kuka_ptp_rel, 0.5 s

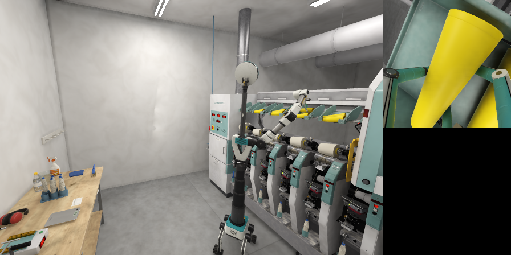R joints -8 141 23 44 -66 91 13, 512 -598 1740, 53 -37 -77, -63 44 -64, 27, tips 0 -21 199, 17 10 199, -17 10 199. Torso joints 545. Base. Camera -1843 -473 1925, 84 52 -18, 53 -85 0

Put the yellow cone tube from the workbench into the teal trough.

PTP_REL {A1 0.05, A2 0.01, A3 -0.02, A4 0.00, A5 0.01, A6 0.04, A7 -0.01}
GRIP(71.0)
SET_thumb({thumb_x 0.0, thumb_y -26.2, thumb_z 0.7})
SET_index({index_x 23.7, index_y 14.3, index_z 1.2})
SET_middle({middle_x -23.3, middle_y 14.8, middle_z 1.1})
